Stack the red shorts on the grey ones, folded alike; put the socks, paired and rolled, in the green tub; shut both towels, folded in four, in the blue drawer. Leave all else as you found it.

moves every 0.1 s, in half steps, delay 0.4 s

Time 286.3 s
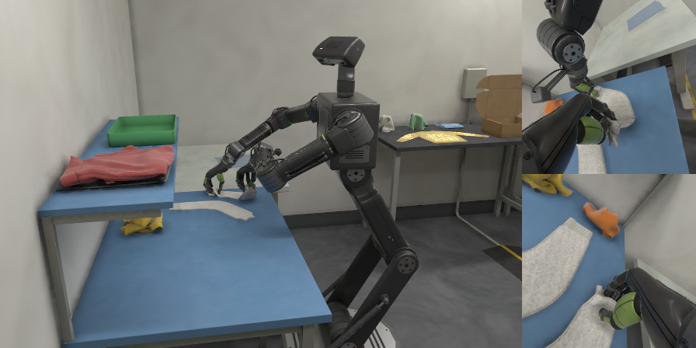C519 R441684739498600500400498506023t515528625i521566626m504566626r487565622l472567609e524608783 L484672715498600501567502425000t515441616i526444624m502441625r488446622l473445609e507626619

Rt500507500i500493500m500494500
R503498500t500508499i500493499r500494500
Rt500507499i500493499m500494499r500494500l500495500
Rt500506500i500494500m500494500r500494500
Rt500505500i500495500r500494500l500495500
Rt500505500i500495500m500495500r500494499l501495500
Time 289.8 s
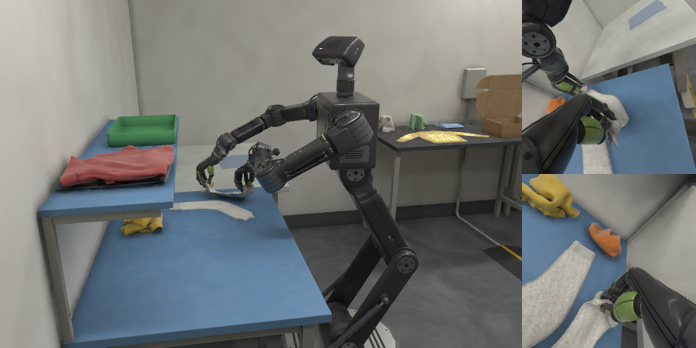C519 R432672730498600500400498497001t515537625i523552626m504553626r487547622l472549609e517604779 L482671712498600502567502425000t515441616i526444624m502441625r488446622l473445609e506625616

R481494469502492501500 L490498476
R483496468502494501500 L490498476
R486502468500496500500 L490502473
R488508469500496500500 L489508470
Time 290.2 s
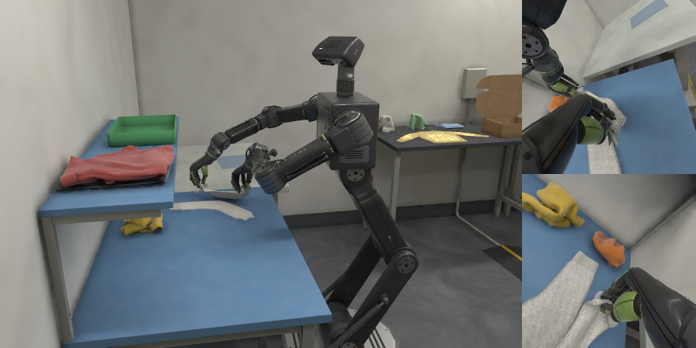C519 R426670723498600499400498492001t515537625i523552626m504553626r487547622l472549609e512605773 L479671707498600502567502425000t515441616i526444624m502441625r488446622l473445609e506625612

R489514467500496500500 L491516469
R491518469499496502500e481508472 L490520466
R491520469 L492520467
R491518469502498501500 L492520467
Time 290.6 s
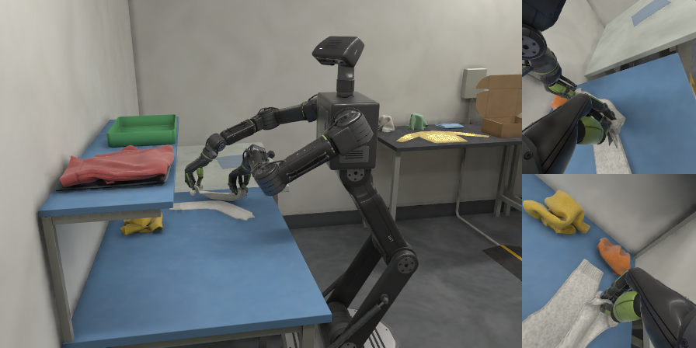C519 R422670717498600500401498488001t515537625i523552626m504553626r487547622l472549609e507605768 L476672702498600502567502425000t515441616i526444624m502441625r488446622l473445609e506624607

R492520470 L492520470
R494520471 L491520471
R493520473 L491522471
R492518474 L493520473e503500482
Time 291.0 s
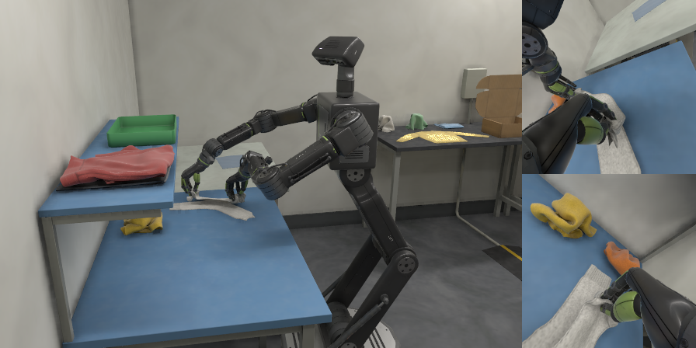C519 R419675710498600500401498485001t515537625i523552626m504553626r487547622l472549609e504607762 L474676695498600502567502425000t515441616i526444624m502441625r488446622l473445609e507626601

R497512483 L496512482e500496490
hold
hold
hold
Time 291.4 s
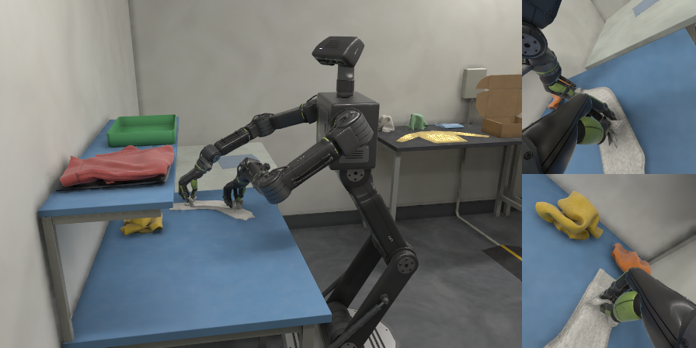C519 R417680704498600500401498485001t515537625i523552626m504553626r487547622l472549609e501611756 L471682689499600502567502425000t515441616i526444624m502441625r488446622l473445609e509627597

hold
R501498498
R501502498t501515495i498493497m500496498r500502500l500503500 L501500498t504490494i494515494m502509496r500499500l500499500
Rt500505498i498501499m500502499r500508500l501506500 L501502498t502509504i495505498m502504499r500496500l500496500
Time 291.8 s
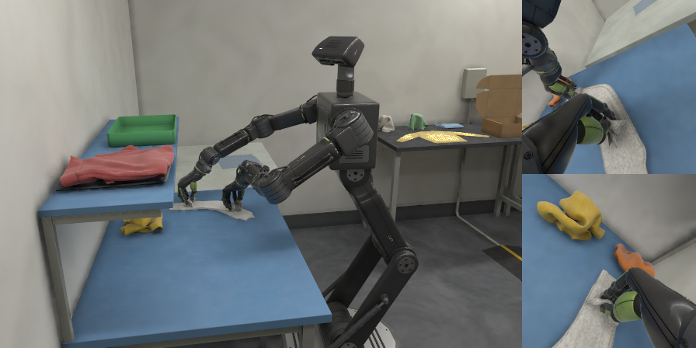C519 R417681703498600500401498485001t515537625i523552626m504553626r487547622l472549609e500612754 L471683688499600501567502425000t514441616i526444624m502441625r488446622l473445609e509627595

R501502498t500500499i499505499m500504499r500511501l500511501 L504502498t501526507i497497500m501498500r500492500l500493500
R500500497t500493499i499512500m500509499r500513500l500513500 L505500496t502530508i498494501m502496500r500492500l500492500
R497500498t500496499i500507499m500506500r500506500l500506500 L506500495t503534509i497493501m502497500r500495500
R497498498t500489499i500510499m500509500r500508499l500509500 L507498493t504528505i496492500m502495500r500495500l500494500
R497496498t500494500i500504500m500505501l500506500 L506498492t500509501i499494500m501495500r500495500l500494500
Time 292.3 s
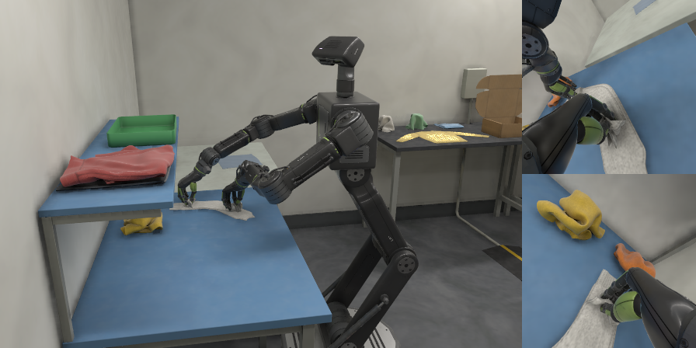C519 R417682703498600500401498485001t515537625i522553626m504554626r487549622l473551609e500612753 L471683688499600501567502425000t513441617i524443625m502441625r488445622l473443609e509627595

R495496496t500493500i500506500m500506500r500508500l500508500 L506498492i500495500m500495500r500494500l500494500
R495496496t500494500i500505500m500506500r500507500l500507500 L507498493t499499499i501495500m500494500r500494500l500494500
R495496496t500495500i500505500r500506500l500506500 L506498495r500495500
R494496498t500495500i500505500m500505500r501505500l500506500 L506498495t500503500i500495500m500495500r500495500l500495500
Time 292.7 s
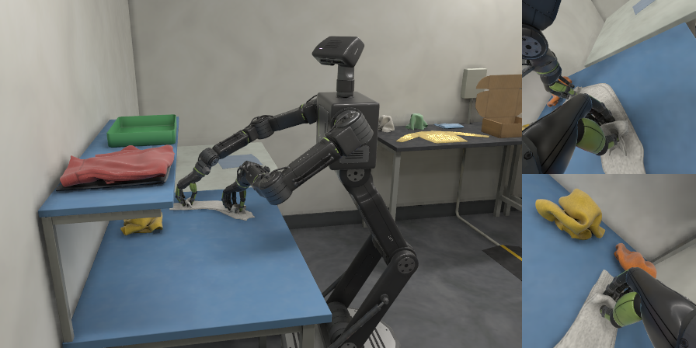C519 R416682703498600500401498485015t515532624i521563625m504562625r487561622l473562609e500612752 L472683687499600501566502425022t516474625i521437625m504437625r488437622l473435609e510627594

R497498498t500496500i500504500m500504500r501504500l500504500 L507498493t500503500m500496500r500496500l500496500
R497498498t500494500i500506500m500506500r500506500l500506500 L507498493t500506500i500495500m500495500r500494500l500494500
R497498498l500504500 L507498493i500496500m500496500
R497496498t500494500i500505500m500506500r500506500l500505500 L507498493t500505500i500495500m500495500r500495500l500495500
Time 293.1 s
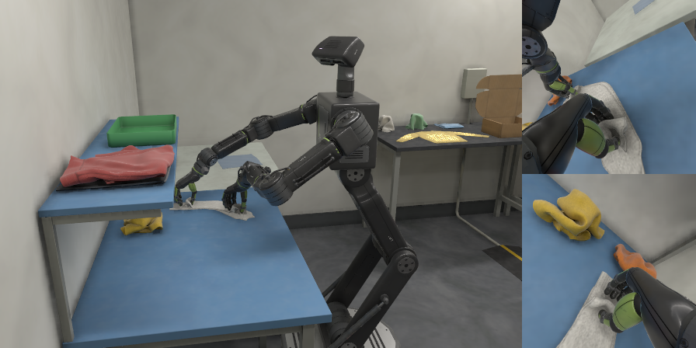C519 R414682702498600500401498485030t515524624i521570625m504570625r487570622l473572609e499612751 L472684686499600501567502425032t515477624i521430625m504430625r488430622l473428609e510628593

R497496498i500504500l500504500 L506498495t500504500i500496500m500496500r500496500l500496500
R494498498t500494500i500505500m500505500r500505500l500505500 L505496494t500505500i500495500m500495500r500495500l500495500
R494498498l500504500 L505496494t500505500i500496500m500496500l500496500
R497496498t500495500i500505500m500505500r500505500l500505500 L506498495t500505500i500495500m500495500r500496500l500496500
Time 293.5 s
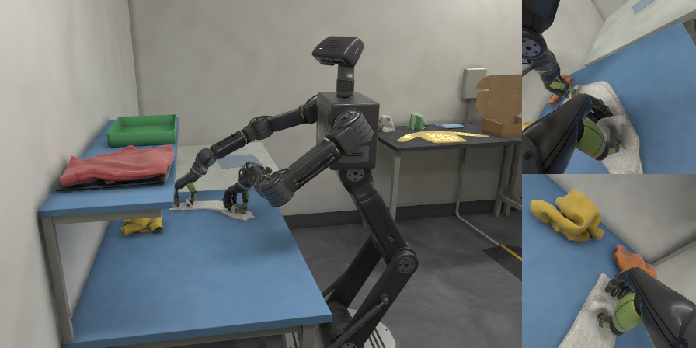C519 R413682702498600500401498485042t515518624i521576625m504576625r487576622l473578609e498612749 L474684685499600501567502425042t515482624i521425625m504425625r488424622l472422609e511628592

R497496498t500496500i500504500m500504500r500504500 L507498493t500505500i500496500m500496500r500496500l501498500
R495496496t500495500i500505500m500505500r500505500l500504500 L507498493t500505500i500495500m500495500r500495500l500496500
R495496496i500504500m500504500r500504500l500503499 L507498493t500505500i500495500m500496500r500495500l500495500
R497498498t500496500i500504500m500504500r500504500l500504499 L507498493t500505500i500495500m500495500r500495500l500495499
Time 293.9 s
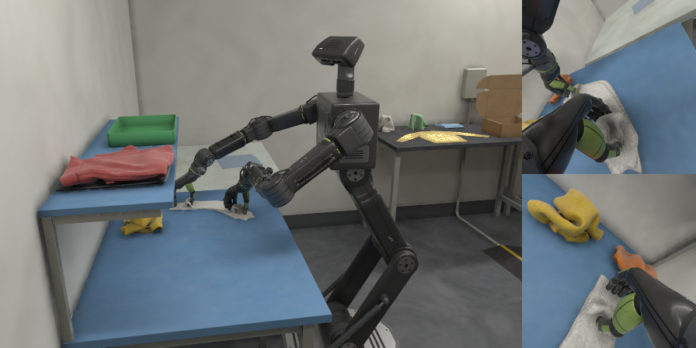C519 R411682702498600500401498485053t515512624i521581625m504581625r487582622l472584609e498612748 L474683684499600501567502425053t515487624i521419625m504419625r488419622l472416609e511628591

R497498498t500496500i500504500m500504500r500504500l500504499 L506498495t500504500i500496500m500495500r500495500l500496499
R496496499t500496500i500504500m500504500r500504500 L506498495t500504500i500497500l500497499
R494492498 L507494493t500502500i500498500
R495490496r500502500l500501499 L507492493t500502500i500498500m500499500r500499500
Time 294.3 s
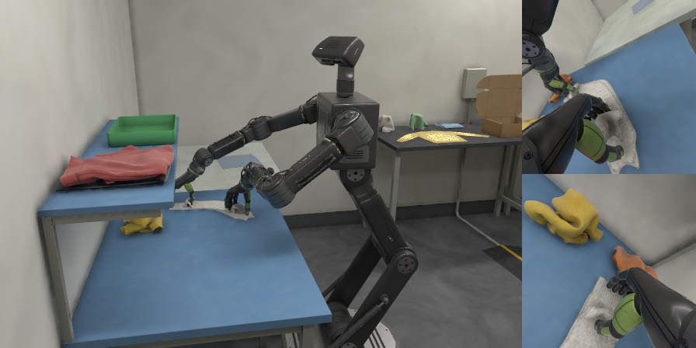C519 R410682702498600500401498485064t515507624i521586625m504586625r487587622l472589609e497612746 L476683682499600502567502425064t515493624i521414625m504414625r488413622l472411609e512628589

R495488496 L506490492m500499500
R496486499 L506488492
R505474506499500504500 L510474490503500502500
R515460513499500509500 L514462488507500507500
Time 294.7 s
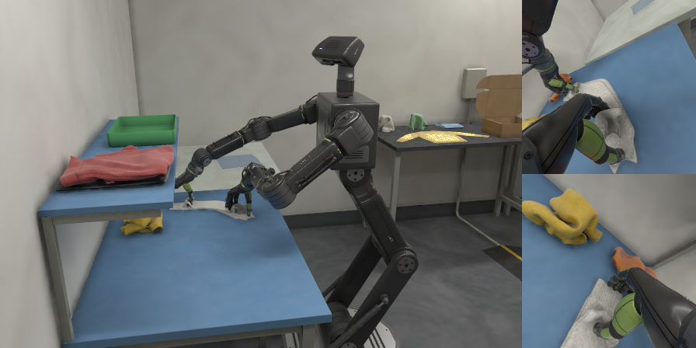C519 R408682702498600500401498485073t515503624i521591625m504591625r487591622l472592608e496612744 L477683681499600502566502425073t515497624i521410625m504409625r487409622l472407608e512628588

R517454517497500510500e512480548 L514456488507500507500
R518454516497500510500 L515456486508500506500
R518456516497500510500 L512454487508500506500
R517458514499500509500 L512458487507500507500e502484477
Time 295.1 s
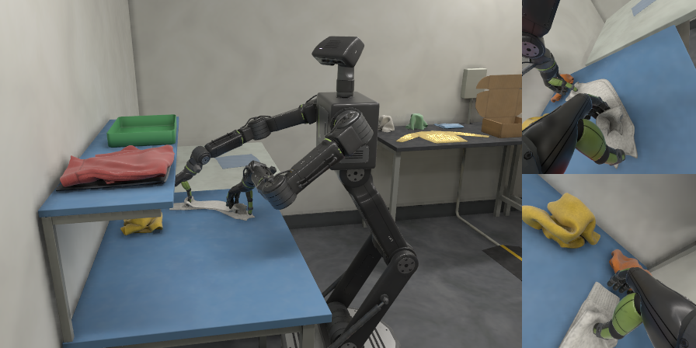C519 R407679702497600500401497485074t514502624i521591625m504591625r487592622l473590609e496611746 L478680680498600502567503425075t515498624i521408625m504408625r487408622l472407608e513627585

R509474509 L509474491e499488484
R503490502
R503498500500500500500
hold
